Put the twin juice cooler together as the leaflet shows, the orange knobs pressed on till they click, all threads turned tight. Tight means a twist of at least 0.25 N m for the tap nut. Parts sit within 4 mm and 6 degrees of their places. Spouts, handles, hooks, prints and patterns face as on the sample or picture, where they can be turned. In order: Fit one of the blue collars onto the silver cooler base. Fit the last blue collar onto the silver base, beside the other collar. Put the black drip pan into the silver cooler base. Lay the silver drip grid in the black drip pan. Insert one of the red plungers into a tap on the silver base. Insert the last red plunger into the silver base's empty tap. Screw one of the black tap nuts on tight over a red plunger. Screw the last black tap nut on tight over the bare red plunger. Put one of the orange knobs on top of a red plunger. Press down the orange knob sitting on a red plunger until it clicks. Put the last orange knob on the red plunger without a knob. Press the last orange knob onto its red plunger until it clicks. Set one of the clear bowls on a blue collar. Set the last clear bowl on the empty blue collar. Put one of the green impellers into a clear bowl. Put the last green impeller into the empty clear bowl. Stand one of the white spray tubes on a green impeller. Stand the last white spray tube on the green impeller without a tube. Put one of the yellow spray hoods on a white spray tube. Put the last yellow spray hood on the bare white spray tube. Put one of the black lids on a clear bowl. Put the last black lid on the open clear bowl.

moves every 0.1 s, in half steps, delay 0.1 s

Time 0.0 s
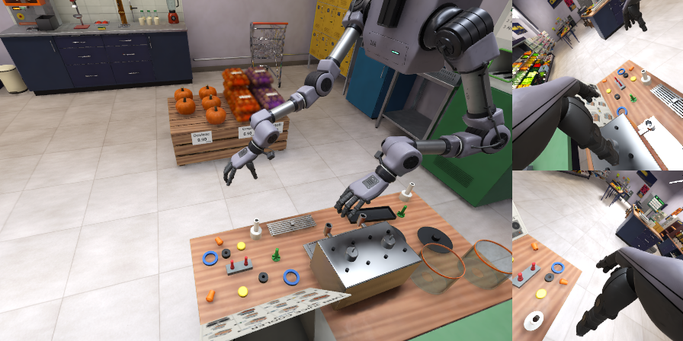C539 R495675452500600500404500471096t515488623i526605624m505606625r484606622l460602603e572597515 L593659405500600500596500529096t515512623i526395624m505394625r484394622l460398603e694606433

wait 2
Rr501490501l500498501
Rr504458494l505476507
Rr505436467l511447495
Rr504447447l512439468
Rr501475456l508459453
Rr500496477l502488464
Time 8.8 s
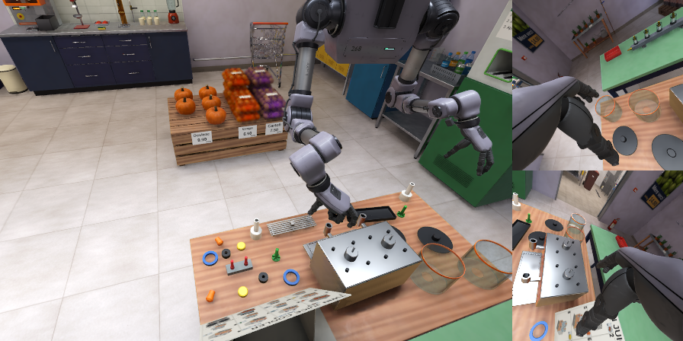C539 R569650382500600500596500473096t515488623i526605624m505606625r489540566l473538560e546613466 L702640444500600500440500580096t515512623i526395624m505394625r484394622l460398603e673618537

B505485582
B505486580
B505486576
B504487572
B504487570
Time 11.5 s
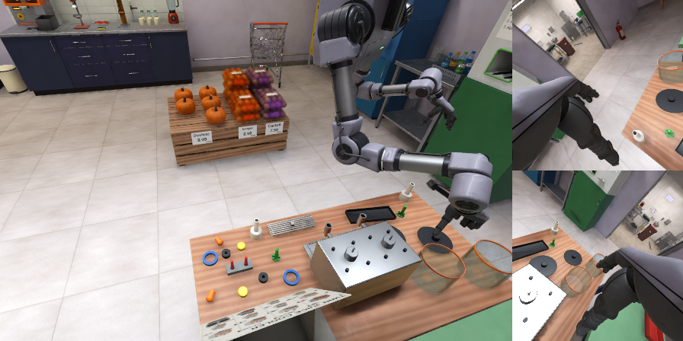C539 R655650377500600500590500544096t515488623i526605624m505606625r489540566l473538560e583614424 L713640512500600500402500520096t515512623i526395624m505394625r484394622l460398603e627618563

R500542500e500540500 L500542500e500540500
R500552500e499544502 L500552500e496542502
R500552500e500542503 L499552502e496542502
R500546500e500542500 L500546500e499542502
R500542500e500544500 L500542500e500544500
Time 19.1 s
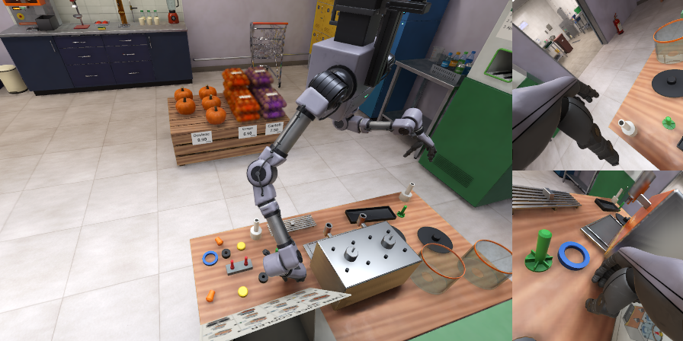C539 R549754390500600500589500545029t515522625i522566625m505566626r489540566l473537559e514645427 L713685512500600500402500520096t515512623i526395624m505394625r484394622l460398603e627663563

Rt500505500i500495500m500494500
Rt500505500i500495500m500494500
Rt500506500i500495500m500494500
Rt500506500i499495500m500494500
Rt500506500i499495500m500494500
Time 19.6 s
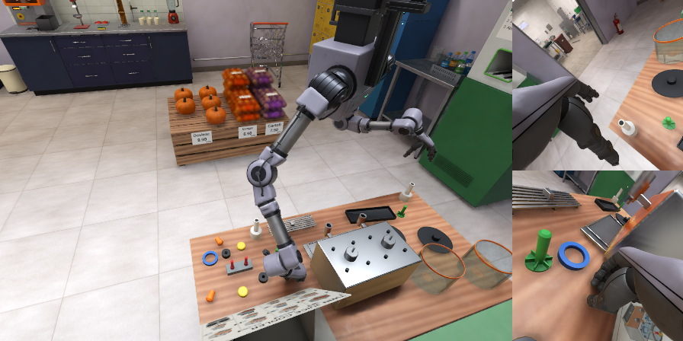C539 R549754390500600500589500545013t515529625i521558625m505557626r489540566l473537559e514645427 L713685512500600500402500520096t515512623i526395624m505394625r484394622l460398603e627663563

Rt500506500i499494500
R500496500t500502500i500503500m500506500
R498476499t500497500i501509500m500511500
R499452504500498500500t500492500i501516501m500514500
R497444540502488501500t500489500i501513500m500513500
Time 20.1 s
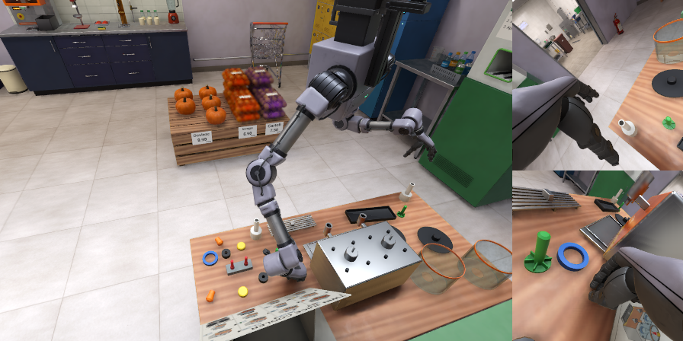C539 R549752390500600500589500545007t515535625i521556626m505557626r489540566l473537559e513644427 L713685512500600500402500520096t515512623i526395624m505394625r484394622l460398603e627663563

R500448577501478498500t500488500i501511500m500512500
R507452599501476498500t500488500i501510499m500512500
R514458594500480500500t500488500i501511500m500511500
R511492560t500488500i501512500m500511500
R504528522t500488500i501511500m500511500
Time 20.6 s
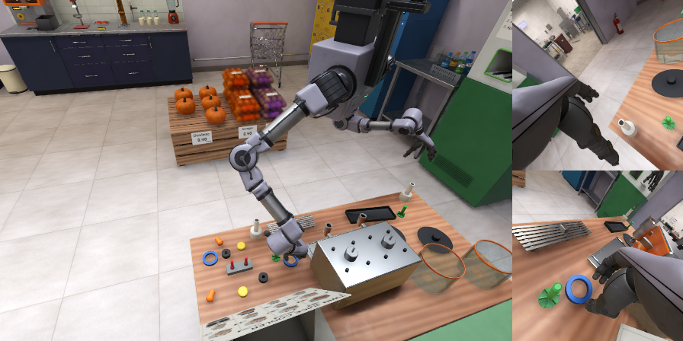C539 R550739408499600500581501559043t515518625i523576626m505576626r489540566l473537559e497630432 L713685512500600500402500520096t515512623i526395624m505394625r484394622l460398603e627663563

R503528503501500498500t500489500i501511500m500511500
R501510498t500489500i501511500m500511500
Rt500489500i501511500m500511500
Rt500491499i501508499m500509499
Rm500505499
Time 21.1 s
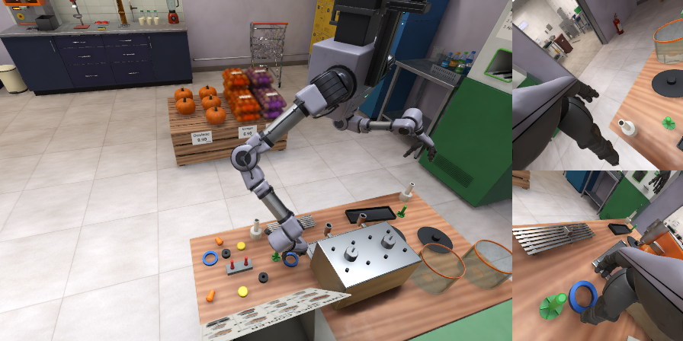C539 R550743411500600500580500560077t515501625i525593626m505593626r489540566l473537559e499635436 L713685512500600500402500520096t515512623i526395624m505394625r484394622l460398603e627663563

R500502500t500501500i500499500m500498500
R500516500t500505500i500495500m500495500
R500532500t500506500i499494500m500495500
R502540501t500505500i500495500m500495500
R502538501t500505500i499495500m500495500
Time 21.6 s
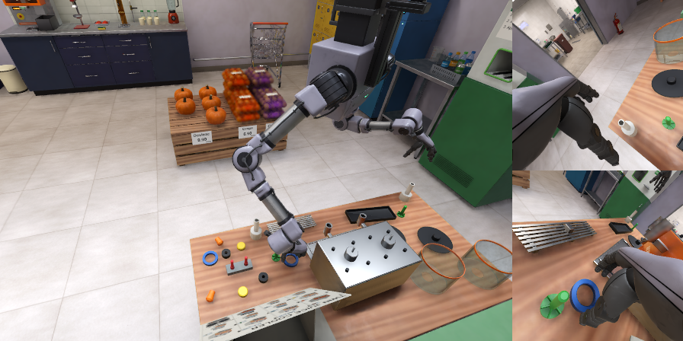C539 R550746411500600500580500560077t515500624i525593625m505593625r489540566l473537559e502638437 L713685512500600500402500520096t515512623i526395624m505394625r484394622l460398603e627663563

R500532500t500506500i499494500m500495500
R500526500m500495500
R500516500t500505500i499495500m500495500
R500508500t500505500i499495500m500495500
R500504500t500500501i500499500m500495500
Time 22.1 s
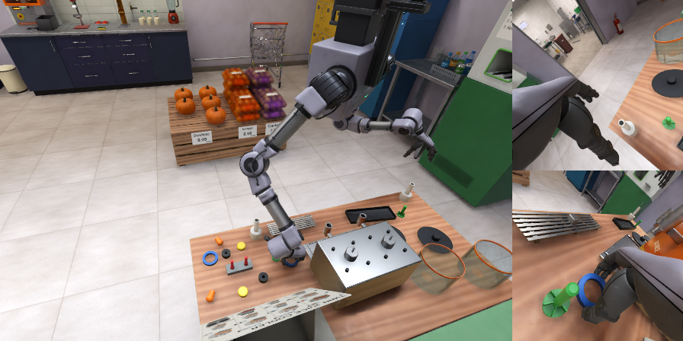C539 R551754411500600500580500560064t515507624i524586625m505586625r489540566l473537559e508644440 L713685512500600500402500520096t515512623i526395624m505394625r484394622l460398603e627663563

R500504500t500508500i500497500m500497499r500500499
Rt501517499i499493500m500494499r500500497l500500498
Rt502525497i499490500m500492499
Ri499489500m500490499r500500497l500500497
Rt502523497i499487499m500489498r500500497
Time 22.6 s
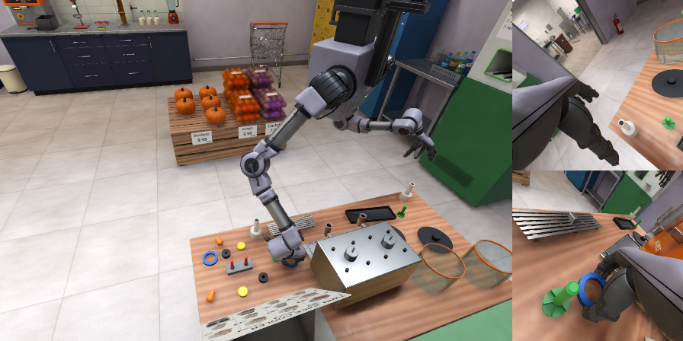C539 R551754411500600500580500560060t515509624i524585625m505585625r489540564l473537558e508645440 L713685512500600500402500520096t515512623i526395624m505394625r484394622l460398603e627663563

Rm500488498l500500498
Rr500500497l500500498
R499498502
R500476503r500501497l500500498
R504452511500498500500
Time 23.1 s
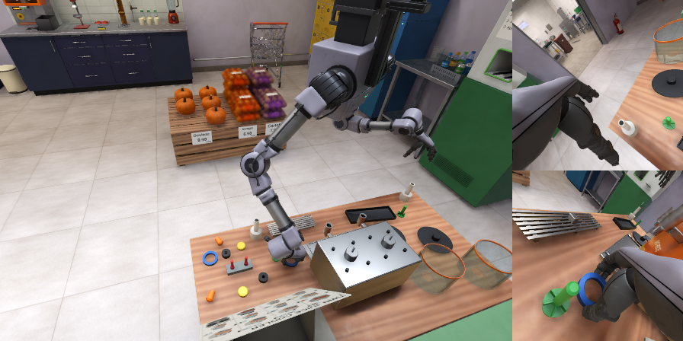C539 R551754411500600500580500560060t515509624i524584625m505584625r489540560l473537555e508645440 L713685512500600500402500520096t515512623i526395624m505394625r484394622l460398603e627663563

R514438542500494500500r500501498l500501498
R528438577500492500500
R540440603501490498500r500501498l500501498
R545440613501488498500
R553436607500488500500
